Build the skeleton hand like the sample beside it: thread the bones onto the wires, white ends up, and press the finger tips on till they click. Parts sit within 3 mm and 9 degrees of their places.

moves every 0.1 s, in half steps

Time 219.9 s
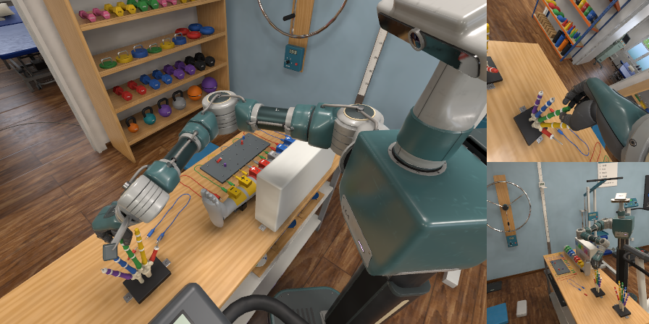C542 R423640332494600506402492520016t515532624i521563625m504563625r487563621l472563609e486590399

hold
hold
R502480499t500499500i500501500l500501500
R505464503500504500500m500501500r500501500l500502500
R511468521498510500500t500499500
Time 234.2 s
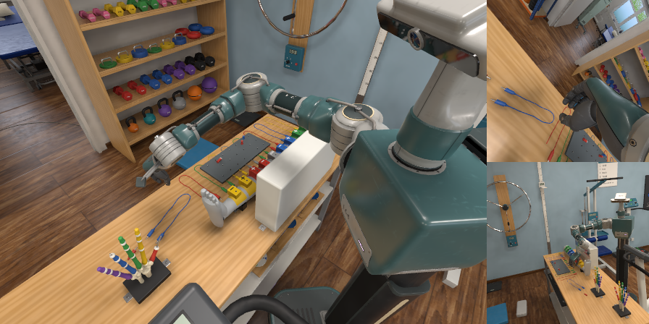C542 R434653396512598516415502552019t515530624i521564626m504564626r488564622l472566609e511590431

R549514594497518505500
R552516593497518503500
R552516593499518504500e571486540
R554518591499516504500
R554518591499518504500
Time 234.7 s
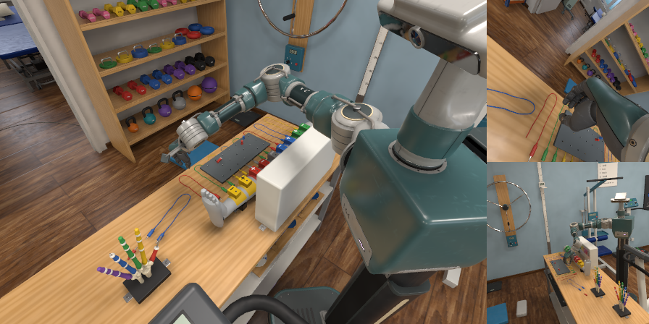C542 R447657422510599512424500565019t515530624i521564626m504564626r488564622l472566609e530588442

R556522590499518504500
R556522590497518503500
R556520590497518503500
R556520590499518504500
R556522590499518504500
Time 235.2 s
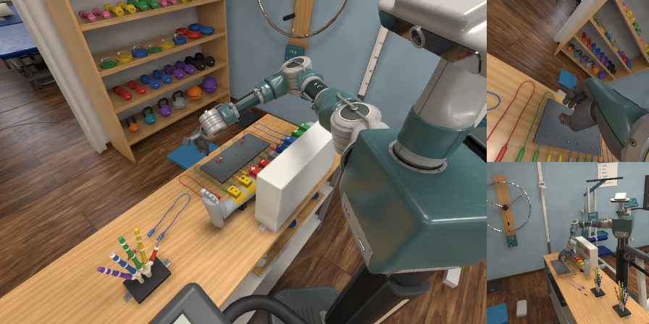C542 R462663446509599508436500577019t515530624i521564626m504564626r488564622l472566609e547585448

R556522590499518504500
R556522590499518506500
R556522590499518506500
R556522590499518504500
R557522588497518503500
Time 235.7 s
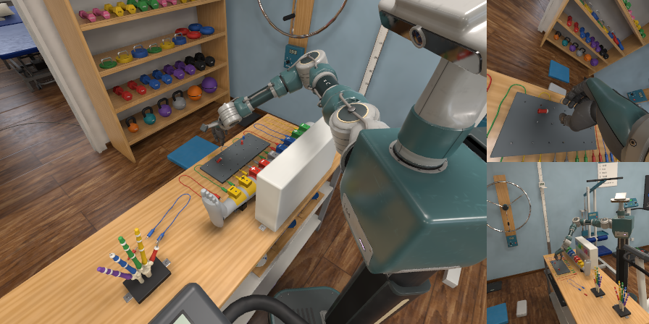C542 R475669468506600505448499585019t515530624i521564626m504564626r488564622l472566609e559581449

R555520587497518503500
R556520590499518504500
R557522588499518504500e510502500
R557520588499518506500e506504501
R555520587499516506500e498504501
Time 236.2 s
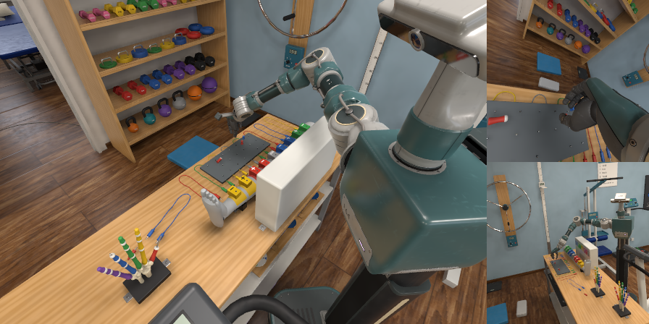C542 R489675493503600502463499593019t515530624i521564626m504564626r488564622l472566609e563580450

R552522584499516504500e485506501
R545532569500514502500e471516499
R534542554500512502500e463524499
R520546529
R510542511
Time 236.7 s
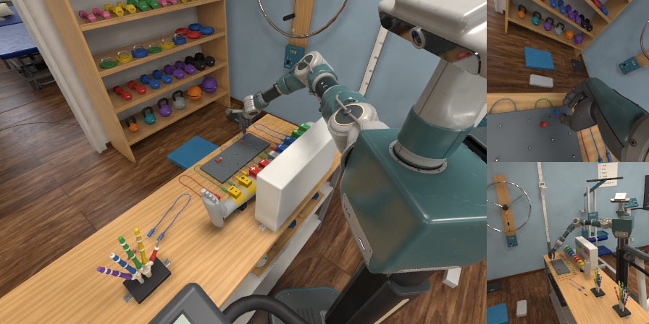C542 R501686512500600500475500597019t515530624i521564626m504564626r488564622l472566609e558584449

R504524499502502500500
R503508497
hold
hold
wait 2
R501498494
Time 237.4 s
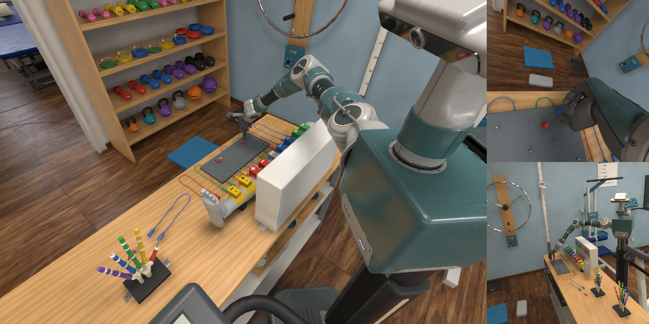C542 R501689513500600501476499597019t515530624i521564626m504564626r488564622l472566609e555585449

hold
hold
hold
R503510497i500499500r500499500
R501520496t500502500i500497500m500498500r500497500l500498500
R501526496t500505499i500496499m500498499
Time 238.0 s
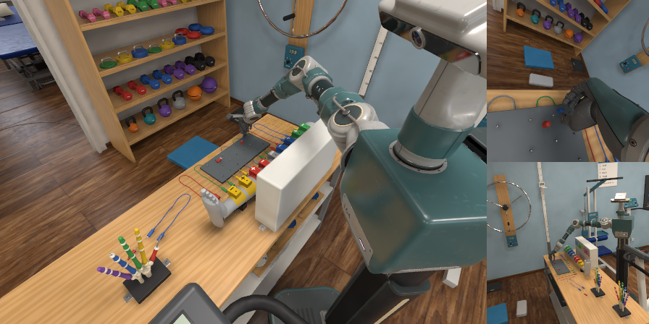C542 R501691512500600500476500597018t515530624i521563626m504563626r488563622l472566609e554587449

R503524497500500500500t500502500m500497500
R503518497t500504500i500494500m500495500r500495500l500496500
Ri500496500r500495500l500496500
R503500497t500504500i500496500m500495500r500495500l500496500
Rt500504500i500494500m500495500r500494500l500496500
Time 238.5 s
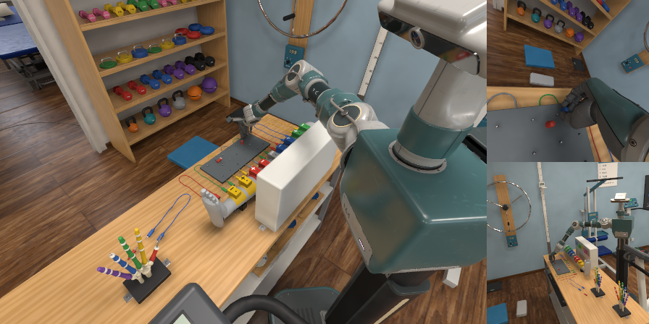C542 R501695513500600500476500597007t515535624i521557625m504557625r488557622l472560609e551589448

Rt500499500i500499500m500495500r500495500l500496500
Rt500501500i500498500r500495500l500495500
R501496494t501506498i500497498m500499499r500496500l500493500
R501478494t501511497i500495498
R500456492500498500500l501497500
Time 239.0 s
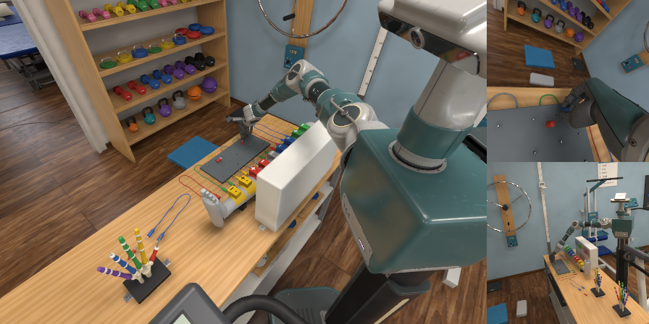C542 R500695512500600500476500597004t515536624i521555626m504554626r488551622l472553609e552588449

R496440481500496500500m501497499r500499500l501498500
R486438464500494500500i499495498m501496498
R475448441500490500500
R466462420500486498500t501509497i499494498
R460468408502484499500t501510497m500496498
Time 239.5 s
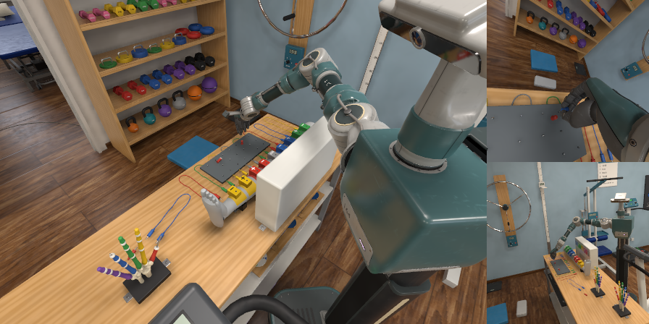C542 R495680501501600501469499595003t515537624i521555625m504555626r488549622l473550609e562580450

R458468403502482499500t501511496i499493498
R456468401500482498500m500495498
R454468400500482498500
R456468403500482498500
R456468401500482500500
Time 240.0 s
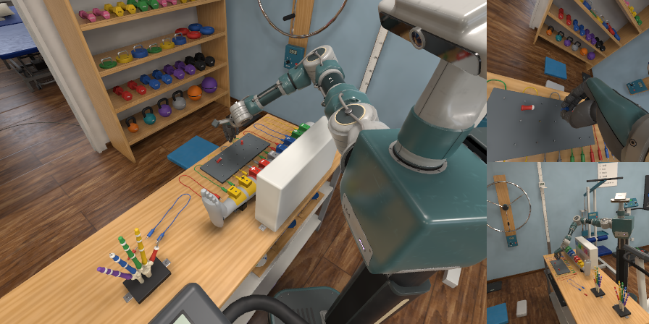C542 R483672475502600503454498589002t515538624i521555626m504555626r488549622l473550609e564579450

R456468401502484500500
R456468401502484499500
R456466401500482498500
R456466401500482498500
R456468401500482498500
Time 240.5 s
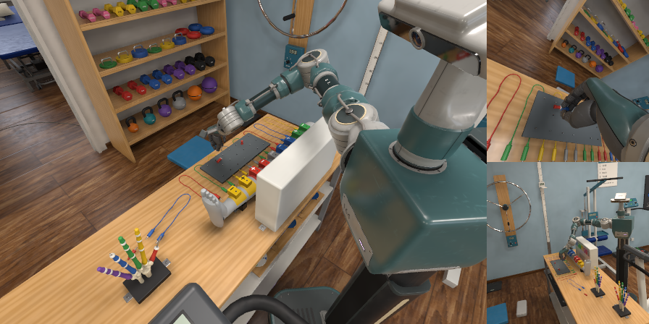C542 R471663449502600505440497580002t515538624i521555626m504555626r488549622l473550609e558581449

R456468401502482499500
R456468401502482499500e448516496
R456468401500482498500
R456468401500482498500
R458468403502482499500e432508484
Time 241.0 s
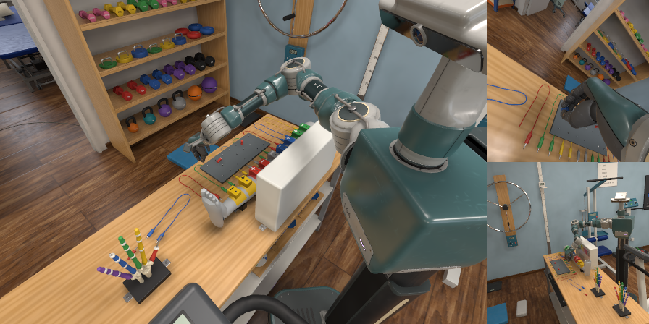C542 R459655423503600507428498569002t515538624i521555626m504555626r488549622l473550609e543587447

R456468403502482500500t500510497
R452468402502484500500
R454474400500484498500
R452474402500482498500t500509498i500494498
R451474404502482499500t500507498i500495498m500496498e422500456
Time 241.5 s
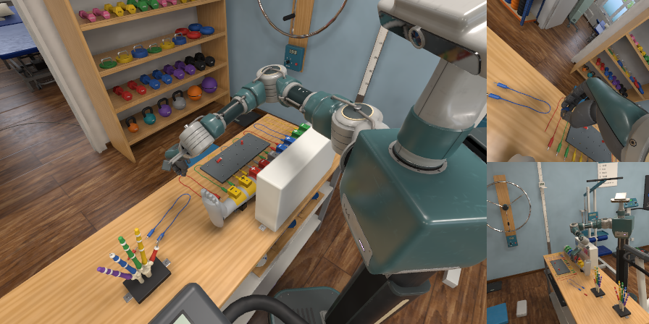C542 R446648398503600509417498556002t515537624i521555626m504555626r488549622l473550609e523589439

R449476403502482499500
R450476401502482500500
R449478403502482500500
R447478405502482499500
R445480404500482498500e433494430
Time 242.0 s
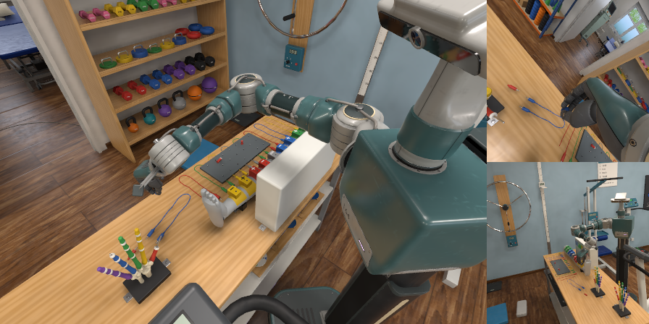C542 R433643375502599511410497543003t515537624i521554625m503555625r488549622l473550609e502589423

R445480404500482500500e437490427
R447480405502482500500
R449480405502484500500
R449482403502484500500
R462484400502482500500
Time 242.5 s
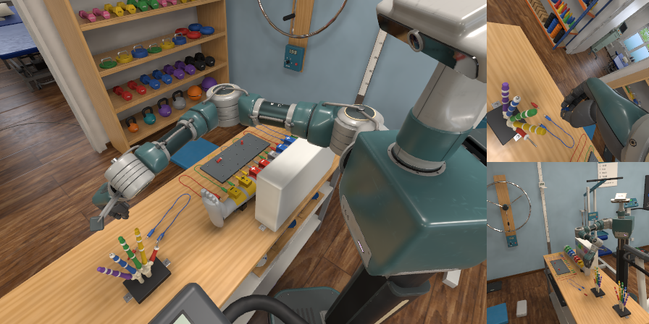C542 R417638347502599513404498527003t515537624i521554625m503555625r488549622l473550609e488587402

R481488399502482500500e467492424
R502492406500484500500e476494437
R517498420500486500500e482498448
R519512449500490500500
R513520472
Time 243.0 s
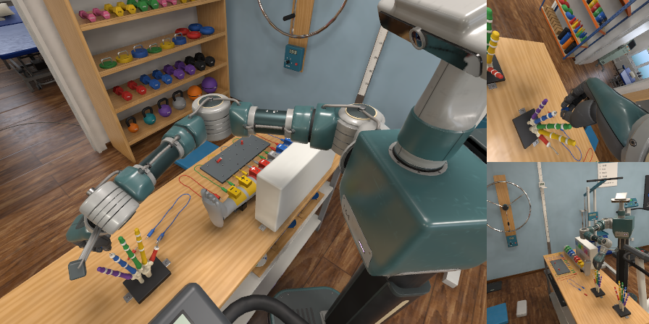C542 R416637325501599515401499514003t515537624i521554625m503555625r488549622l473550609e482586387

R507514489500498500500
hold
R502498499
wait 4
R504498501
hold
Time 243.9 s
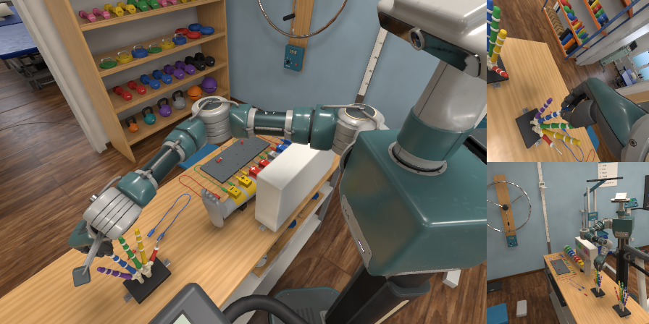C542 R417639324501599515401499513003t515537624i521554625m503555625r488549622l473550609e482587387

hold
hold
R502500499
R500504500499502498500
R498508501497502495500
R500508500499500496500
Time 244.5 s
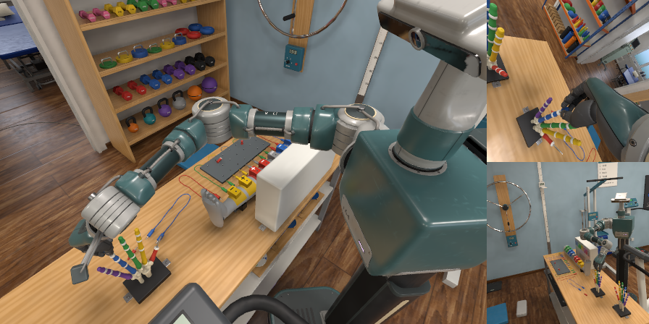C542 R416640325503599513401501514003t515537624i521554625m503555625r488549622l473550609e482588387

R502510499
R504512499
R504512499
R504508501
hold
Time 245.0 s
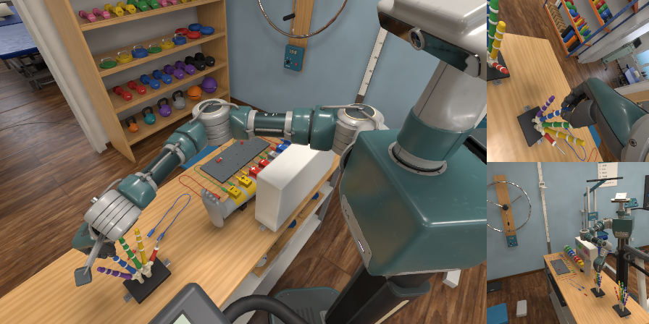C542 R417643325504599514401502513002t515537624i521554625m503555625r488549622l473550609e482589387

R502498499
hold
hold
R502500499t500504499i500498499m500498499
R502502499t500499500i500501500m500501500
Rr500501500l500501500
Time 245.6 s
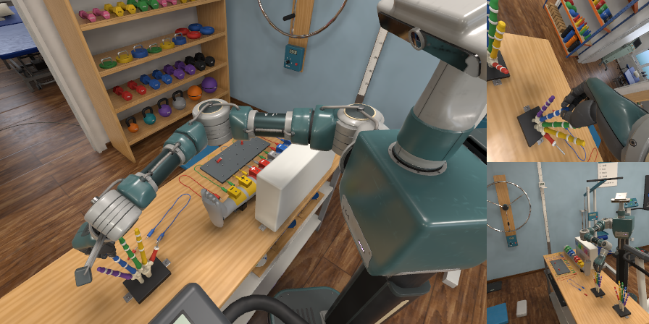C542 R417643325503599514401502513004t515537624i521555626m503555626r488549622l473550609e482590387

R502502499t500498500i500502500m500502500r500502500l500502500
Rt500498500i500502500m500502500r500503500l500503500
Rt500496500i500504500m500504500r500504500l500504500
Rt500495500i500506500m500506500r500510500l500508500
Rt500497500r500510500l500511500
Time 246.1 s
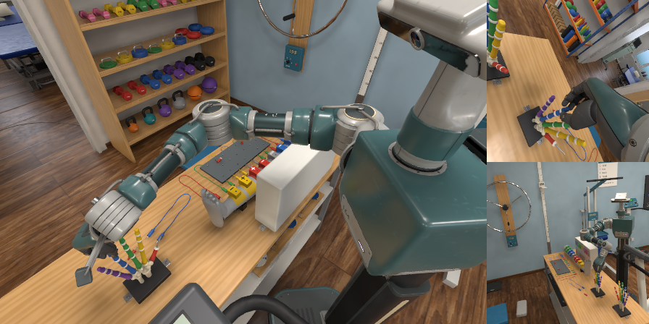C542 R417643325504599514401502513013t515532625i521560626m503560625r488555622l473555609e482590387

Rm501503500r500509500
Rl500506500
hold
hold
R502496499
R503488497t500499500m500501500l500501500
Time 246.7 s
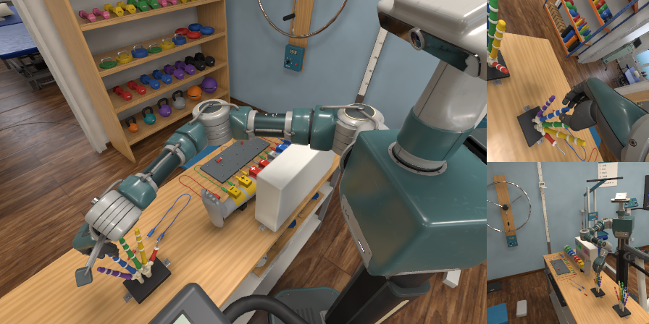C542 R417643325503599514401502513017t515531625i521563626m504563626r488563622l473565609e482590387

R501478496i500501500m500502500r500501500l500502500
R501474496
R501476496t500499500
R501484496
hold
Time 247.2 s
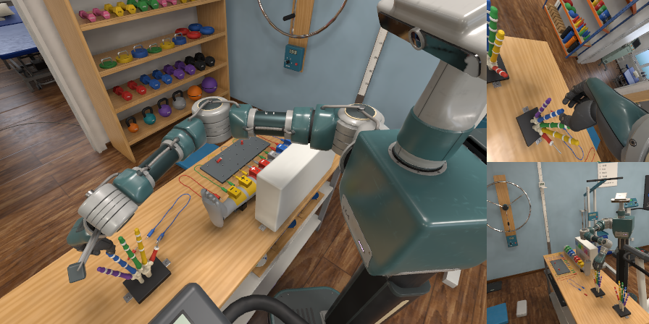C542 R416638325503599514401502513019t515530624i521564626m504565626r488564622l472567609e482587387

hold
hold
R503496497
R503484497e499480498
R502466499e500466500
R502450499e500456500
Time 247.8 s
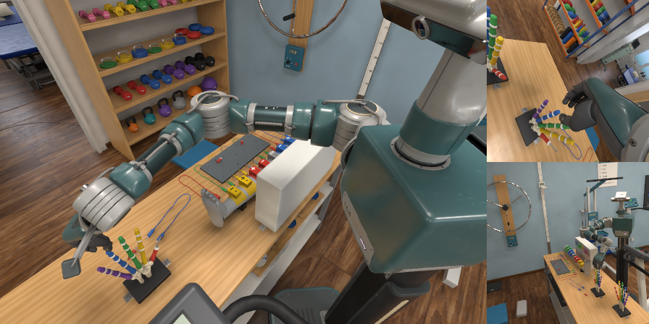C542 R416634325503599514401501513020t515530624i521564626m504565626r488564622l472567609e482583387

R504454499e500460498
R502454499e500458498
R502456499e500458498
R502454499e500456498
R503458497e500458498
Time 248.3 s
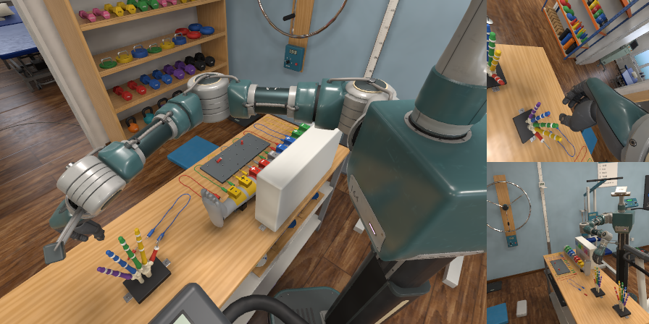C542 R416622325503599514401502513020t515530624i521564626m504565626r488564622l472567609e482572387

R502470499e499466496
R502488499e500484498
Re500496500
hold
hold
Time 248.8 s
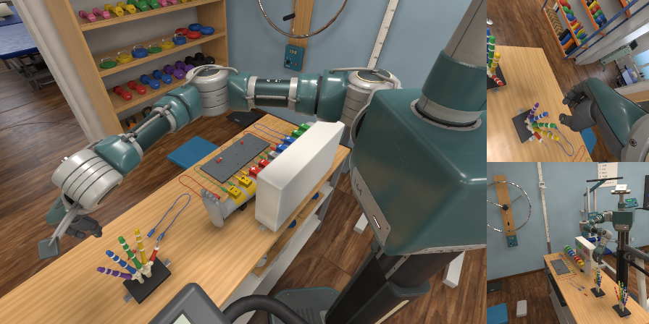C542 R416618325504599514401502513020t515530624i521564626m504565626r488564622l472567609e482567387

hold
Ri499501500
Rt500494501i499508501m500495497r500499499
Rt500481502i498521502m501483484r501487491l502494498
Rt500468501i496533500m502478464r502475471l505480487
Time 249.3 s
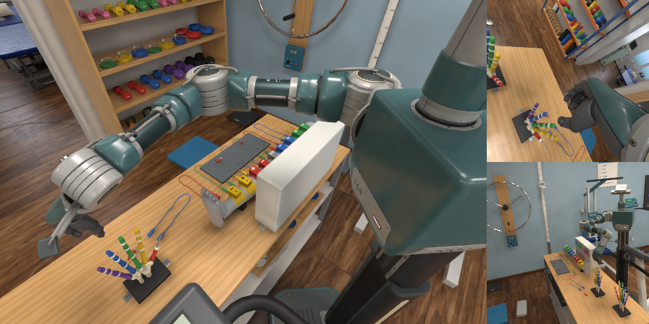C542 R416618325503599514401502513032t515518626i520578628m505553615r488556616l474563608e482567387

Rt500465498i495533497m501486458r502478456l507473469
Rt500475496r502489459l505480456
Rm501500486r500499477l501493466
Rm501500494r500502489l500500482
Rm500500496
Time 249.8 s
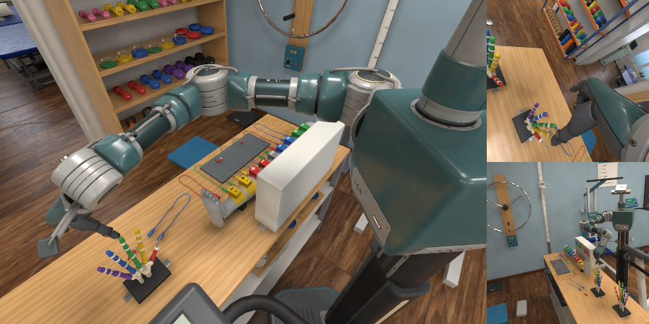C542 R416618325503599514401502513072t515488623i515605624m506543576r490540569l479539561e482567387

R504498501t501507501i500497501r500501496l500500498
R510500519500504500500t500513502i499492502
R518502544498506501500t500515500i499489501r500500499
R528506573498508501500t500512495i500488500
R533508592498512501500t500511490i500489495
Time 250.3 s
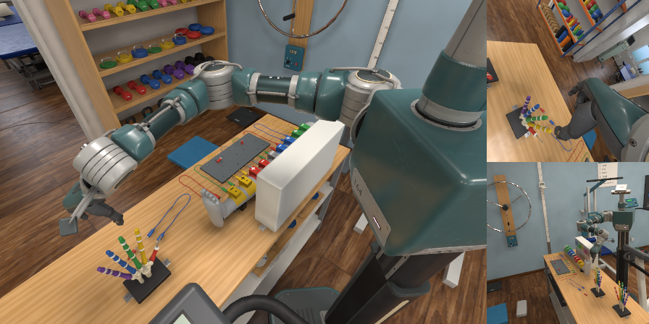C542 R420619336503599512402501518047t515505622i515591625m506543575r490540566l478539560e485568396

R538510600498512501500t501512483i500489487e541504584
R538510600498512501500t501510487i501488483e548502584
R538508600498512501500t501511491i501490487e553500581
R538510600498512501500t501510497i502490494e556502575
R538510600498514501500t500506499i501490499e561502572
